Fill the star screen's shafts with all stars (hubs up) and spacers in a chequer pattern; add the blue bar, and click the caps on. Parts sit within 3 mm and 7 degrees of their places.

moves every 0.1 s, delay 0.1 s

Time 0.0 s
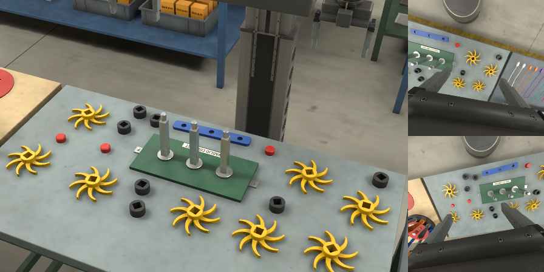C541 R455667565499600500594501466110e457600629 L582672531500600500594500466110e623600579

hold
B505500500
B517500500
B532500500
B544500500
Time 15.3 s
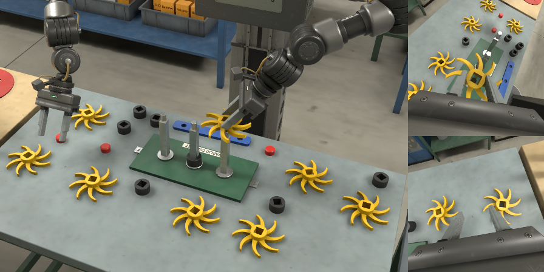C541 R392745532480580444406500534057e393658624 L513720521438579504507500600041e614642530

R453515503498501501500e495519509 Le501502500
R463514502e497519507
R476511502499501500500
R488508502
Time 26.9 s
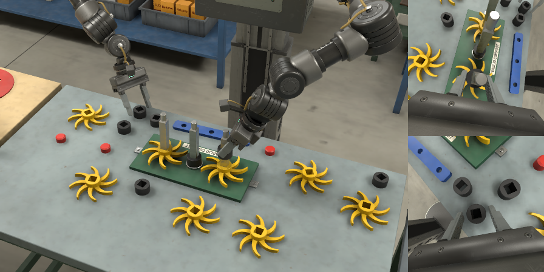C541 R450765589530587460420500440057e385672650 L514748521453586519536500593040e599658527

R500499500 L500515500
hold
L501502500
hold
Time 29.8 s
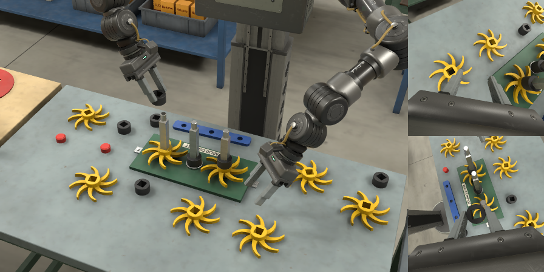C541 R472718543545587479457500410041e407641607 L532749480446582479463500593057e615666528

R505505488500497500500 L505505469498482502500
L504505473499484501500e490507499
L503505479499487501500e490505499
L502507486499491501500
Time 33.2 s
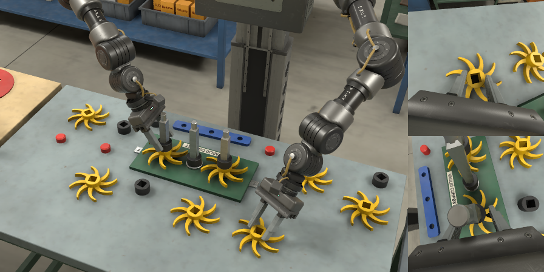C541 R473753538546587480461500408058e411664599 L534764466452579462437500578041e608678528

R482488517501505502500 L493469511500499500500
R471492529502508504500 L488458521
R462498538503510505500 L482454529500499499500
R458501541503511505500 L478455534500499499500
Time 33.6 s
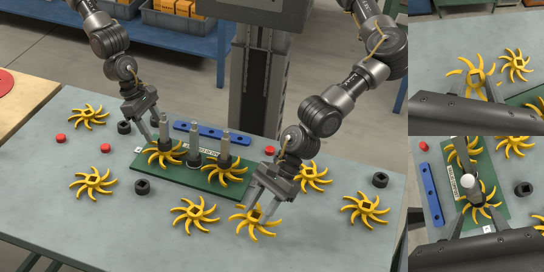C541 R463750548540589478452500412058e403659609 L530749472453579461436500577041e612668527

R457503541504511505500e476492538 L477458535500499500500e497469499
R458504540504511505500 L478458535500499500500
R463504536504510505500 L479458534500499500500
R468505532503508504500 L478458535500499500500
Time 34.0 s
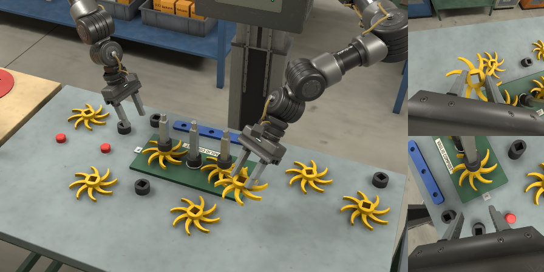C541 R446751563530592477439500421058e393657624 L521732486453579460435500576041e610656527

R476506523503506503500 L476460537501498500500
R485506514 L475465539
R494504506501502501500 L472476543500498500500
L470487546
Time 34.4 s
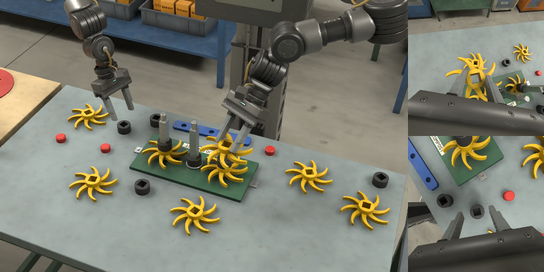C541 R439753570526594477435500424058e390658631 L511719502454579459433500574041e602646528

L469495548500498500500e457486505
L469498549e452487508
L471501546500498500500
L474503540
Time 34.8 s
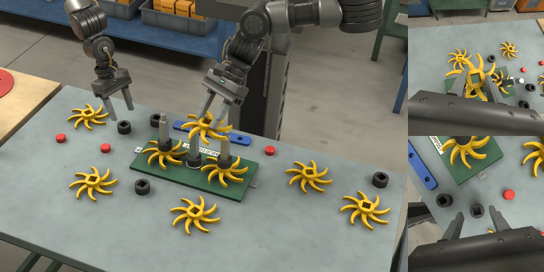C541 R439753570526594477434500425058e390658630 L498718520455579457431500573041e584641531

L482504529
L490505518501499500500
L497504508
hold
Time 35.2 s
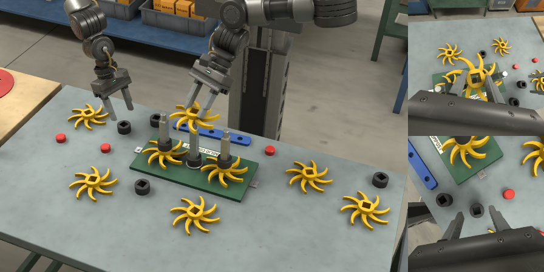C541 R439753570526594477434500425058e390658630 L493719529456579457430500572041e574641533

R500500500 L500500500
hold
hold
R500506500 L500506501
R500513500 L501513501
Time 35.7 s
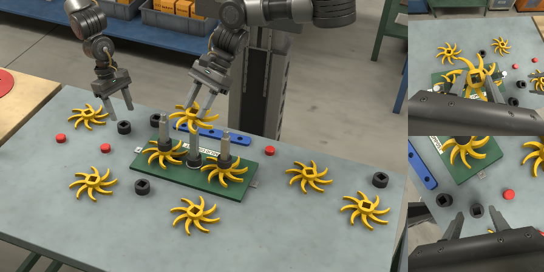C541 R439753570526594477434500425058e390658630 L493719529456579457430500572041e574642533

R500522501 L501520500
R500527501e503514493 L500524500
R500524500 L500529500
R500516500 L500533500
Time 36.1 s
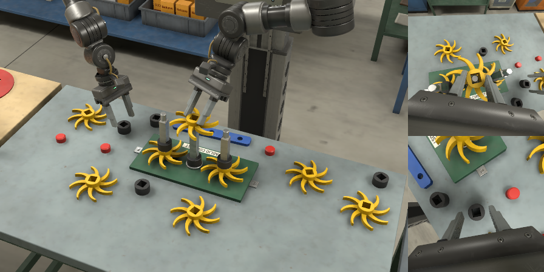C541 R439762570526594478434500425058e391663628 L493728529456579457430500572041e573649532

R501508500 L500540500e496528498
R501502500 L500546500499500500500e496535499
L500543500e497534499
L500535500e500529499
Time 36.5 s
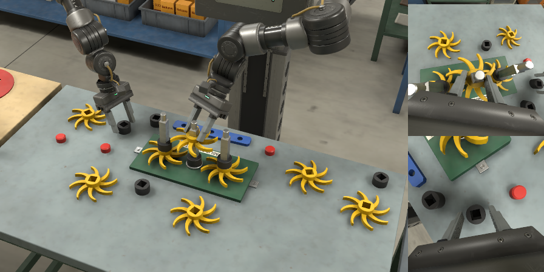C541 R439765570526594477434500425058e391665628 L493745529456579457430500572041e572662531

L500523500e500517500
L501515500
L501507500
hold
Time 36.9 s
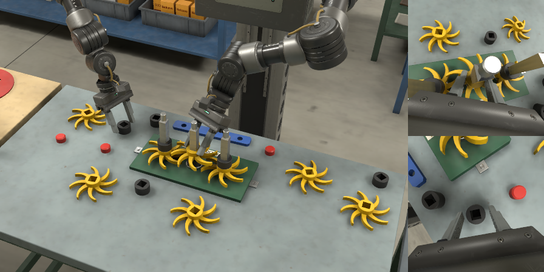C541 R439765570526594477434500425058e391665628 L493753529456579457430500572041e572668531

hold
R500500500500500500460 L500501500500501499516
R500500500500500500460
R500500500500500500460
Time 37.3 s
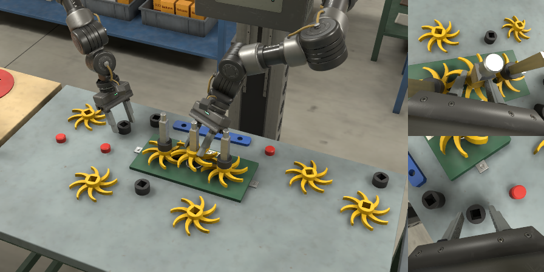C541 R439765570526594477434500425057e391665628 L493753529456579457431500572041e572668531

hold
R500500500500500500460
R500500500500500500490
R500499500500499500490 L501499501
R501492499500499500490 L504495504
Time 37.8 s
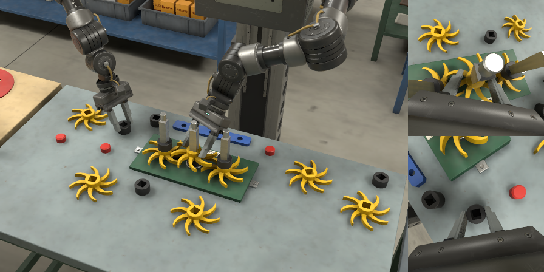C541 R439765570526594477434500425041e391665628 L493754529456579457431501572057e572668531

R503484498 L509490509
R510470493500499500500 L519482515
R517460488500497500500 L529477519501500500500
R524455482500496500500 L539482512
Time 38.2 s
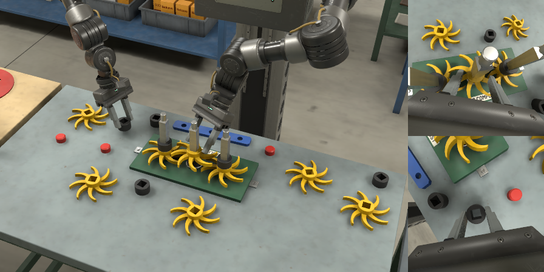C541 R441757568526594477436500424041e392659626 L498749533456579457431501572057e575663530

R528456480500496500500e514469478 L547491500502499499500
R530457478500495500500e517470475 L552500491502500498500
R530457477500495500500e518471476 L553504487502500497500
R530458477500495500500 L553506486502500497500
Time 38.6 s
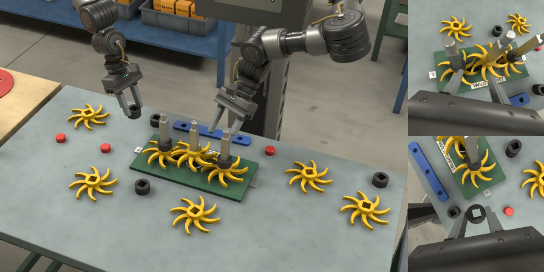C541 R451742562527594479440500420041e396650620 L514745534457580458431500572057e587660528

R531458478500495500500 L553505486502500497500
R533462477500494500500 L553504486502500498500e567504503
R536466474500494500500 L553504486502500498500e567504509
R539473471500494500500 L553505485502500498500e567505514
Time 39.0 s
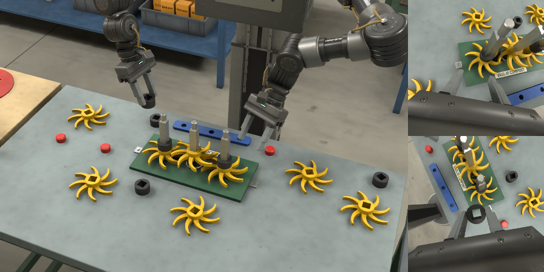C541 R465724552529594481447500415041e408638608 L537747528460583461431500572057e619662528

R542480468500493500500 L553505485503500498500e566504519
R543489467500493500500 L553506486502500498500e563504522
R544496467500493500500 L552505486502500498500e558502525
R540501470499493500500 L547506487502500498500
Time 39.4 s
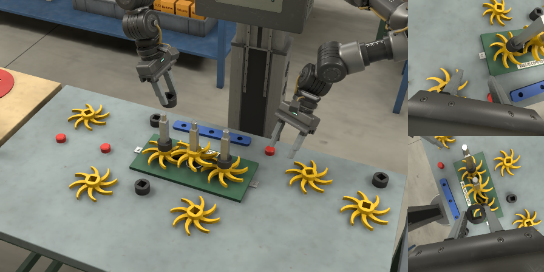C541 R480717541530594485454500411041e419634597 L556749523462585463431500572057e639663535

R534504475499494500500 L540506489
R523507482499496499500 L528507493501500499500
R512508490 L516506496
R504506496 L506504498500500499500
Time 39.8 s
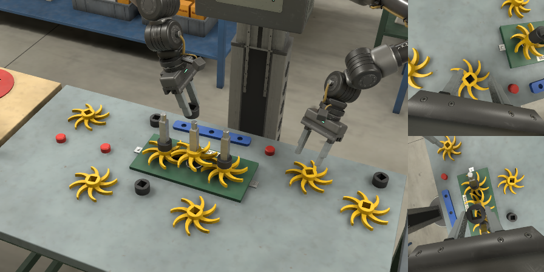C541 R495719530532594487462500408041e434636586 L573752519463586465431500572057e656665545

R500502500500500500500
R499500501
hold
hold
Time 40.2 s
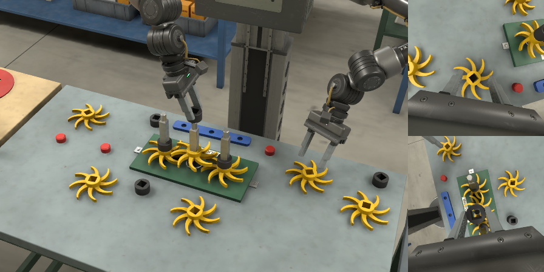C541 R495720530532594487462500408041e435637586 L574753518464587465431500572057e656665545

hold
hold
hold
R500507500 L500506500
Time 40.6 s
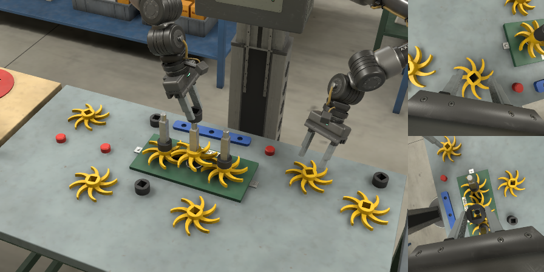C541 R495720530532594487462500408041e435637586 L574753518464587465431500572057e656665545

R500515500500499500500 L501513500
R500522500 L501523500
R499526500 L500527500
R499533500 L500524500
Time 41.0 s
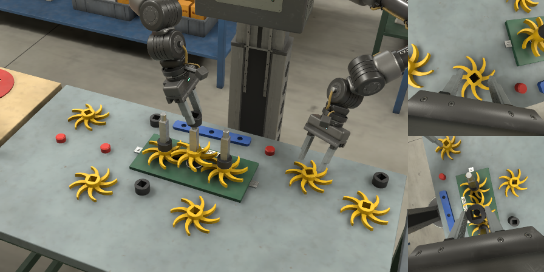C541 R495726530532594487462500407041e434642584 L574759518464587465431500572057e655670544

R500539500 L500516500
R500540500
R500537501 L500502500
R500528501
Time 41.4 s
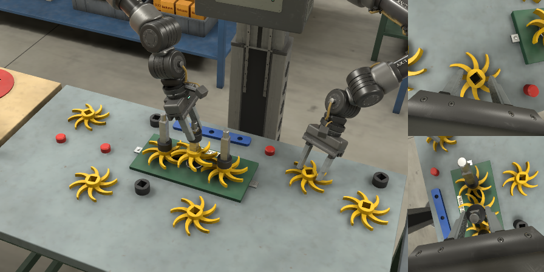C541 R495739529532594487462500407041e435650583 L574765518464587465431500572057e655673544

R500518500
R499508500
hold
R500501501
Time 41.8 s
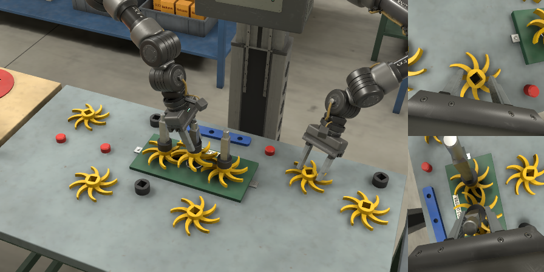C541 R495747529532594487462500407041e435656582 L574765518464587465431500572057e655673544

hold
hold
R500501500500500500517 L500500500500500500460
L500500501500500500460
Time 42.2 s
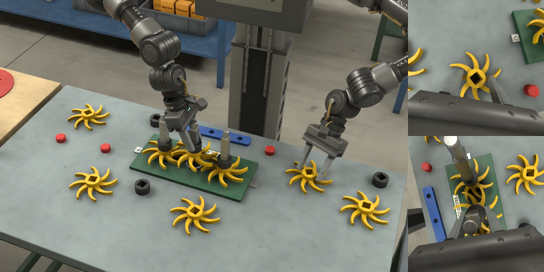C541 R495747529532594487462500407041e435656582 L574765518464587465431500572057e655673544

L500500501500500500460
L500500500500500500460
L500500500500500500490
L500500500500500500490
R499496501 L499496500500500500490
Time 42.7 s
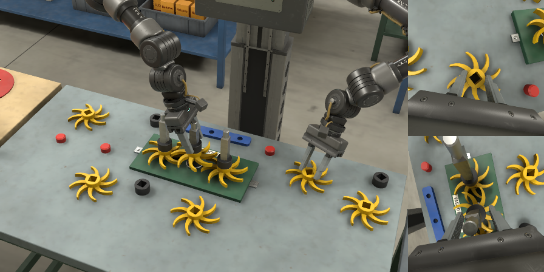C541 R495748529532594487462500407058e435656582 L574765518464587465431500572041e655673545

R499489500e500489501 L498489500e498489497
R498476500500501500500 L491477500500502500500e494484495
R496462500 L482464501500504500500e489477491
R492454498500502500500 L473457502501506500500
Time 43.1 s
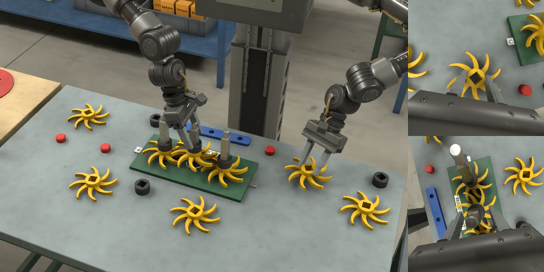C541 R494742529532594487462500408058e435652582 L572759518463587466432500573041e654670544

R486454497500504499500 L466456502500507500500
R478465495499506498500 L462458502500508500500
R467482492499509498500 L460458502500509500500
R459497489499511498500 L460459502500509500500
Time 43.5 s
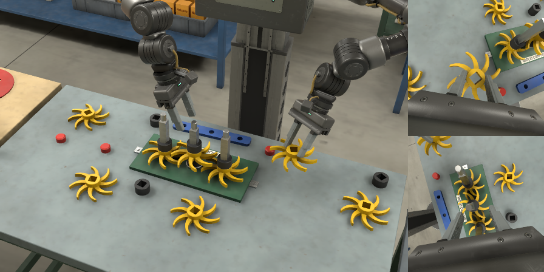C541 R488726528532593484456500410058e431641587 L559742519460587470440500580041e646660538

R451505487499513497500 L460458502500508500500e465468489
R449511487498514497500 L459461502500508500500e465468491
R448516487497514497500 L457462502500509500500
R449520487497514497500 L454469503500510500500
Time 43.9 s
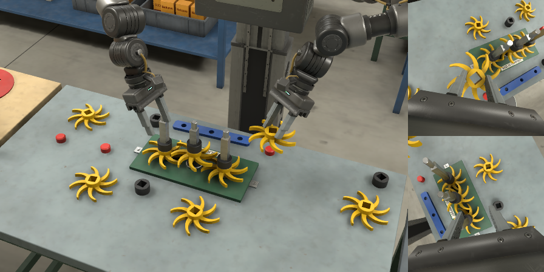C541 R466729522532591475439500421058e419646594 L541724520457587475451500587041e629645533

R451522487498514497500 L450476503500511500500
R452525487498513498500 L450487503500511500500
R452526487497513498500 L453496502500510500500
R453526488497513498500 L463503502500508501500e467501496
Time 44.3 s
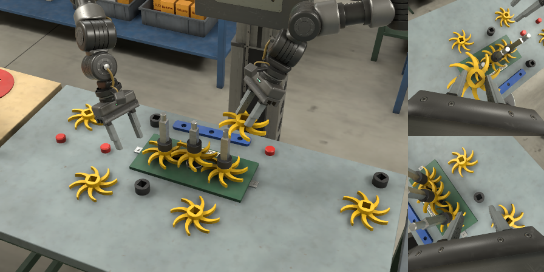C541 R447738516530589467425501434058e413655598 L521718520454587482464500593041e612641530

R453526488497513499500 L475505502500506501500e478502498
R457525489497512499500 L487503501
R462523490497511499500
R471519492498509499500
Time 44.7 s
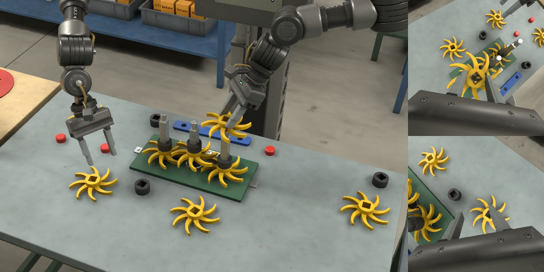C541 R429748511526587459415500447058e411664599 L514719521452587485469500595041e606641529

R482515495499505500500
R491509498499503500500
hold
R499500500
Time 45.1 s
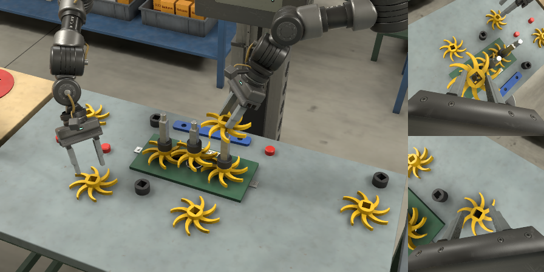C541 R424753510525587456413500451058e411668599 L514719521452587485469500595041e606642529

hold
L500500500
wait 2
R501506500 L500507501
R502513500 L501514501
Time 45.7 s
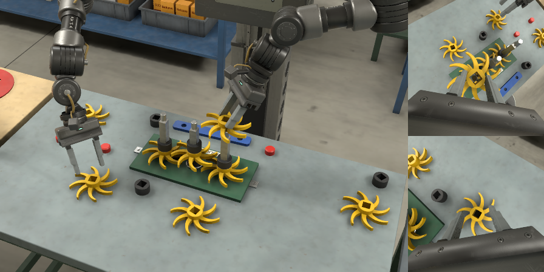C541 R424753510524586456412500452058e411668599 L514719521452587485469500595041e606642529

R502523501 L501522500
R502527500 L501527499
R501524500 L500534500
R501516500 L500539501
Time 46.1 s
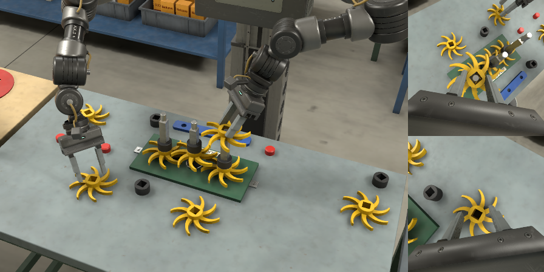C541 R425763510525587456413500452058e413675598 L514731521452587485469500595041e605650528

R500508501 L500540501
L501537501
L501527500
L501517500
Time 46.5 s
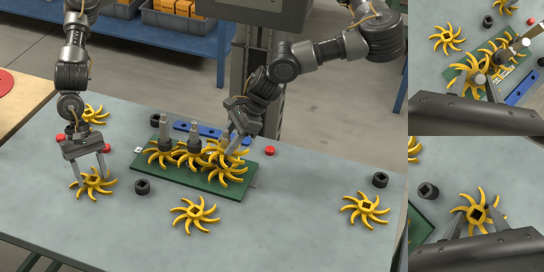C541 R425765510524586456412500452058e414676598 L514745521452587485469500595041e604661527

L500507500
L500502501
hold
hold
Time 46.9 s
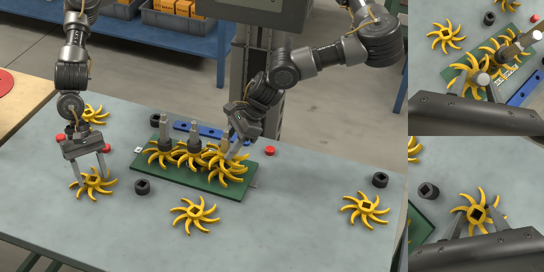C541 R425765510524586456412500452058e414676598 L514747521452586484469500595041e604662527

R500500500500500500460 L500501500500501500516
R500500500500500500460
R500500500500500500460
R500500500500500500460
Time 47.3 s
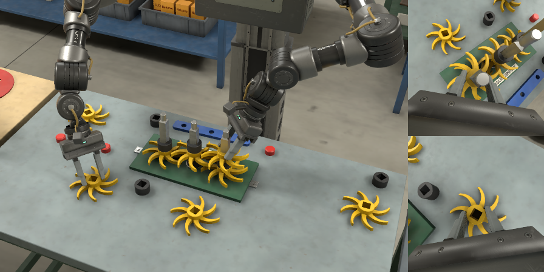C541 R425765510524586456412500452041e414676598 L514747521452586485470500595056e604662527

hold
hold
R501496500 L501496500500499500500
R502489501 L503490500e501490500
R506477503 L513486499500497500500e512487501
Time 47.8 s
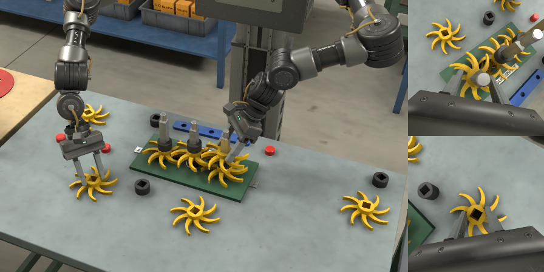C541 R425765510524586456412500452041e413676598 L514747521452587485470500595057e604662527

R512465507500501500500 L529488498500494501500e527490502
R520457512500502500500 L544493498500491501500
R527454514500503500500 L552498497499488502500
R531455516500503500500e489467513 L555501496499487502500
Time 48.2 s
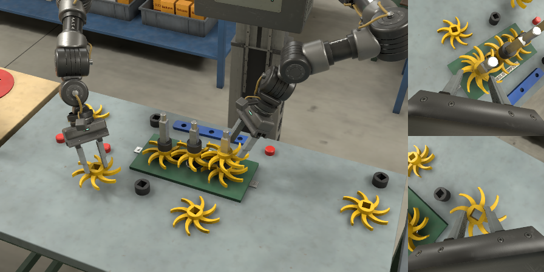C541 R431750513523586455412500453041e407664603 L527742520453586480461500592057e619658528

R531456517501503500500 L556504496499487502500
R530457517501503500500 L555504496499488502500e552504516
R531458517 L556505496499488502500
R533460518500503500500 L556505496499488501500
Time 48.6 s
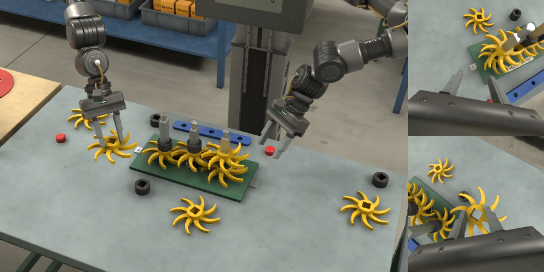C541 R441735519521587455410500457041e405655606 L546743519455584471447500585057e635660533

R535463520500504500500 L557506496499487501500
R539469521500504499500 L556505496499487501500
R542479523501504499500 L556505496499487501500
R542489523501504500500 L555505496498488501500e545505536
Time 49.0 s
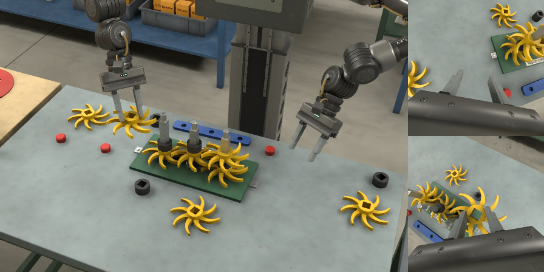C541 R457719528519586453407500462041e406644607 L571746517459583462431500573057e660664548

R539498521501504500500 L555505495498488502500e543504540
R531504517500503500500 L555505495498488502500
R521506512 L555505496499487501500
R511504507500501500500 L555505496499487501500
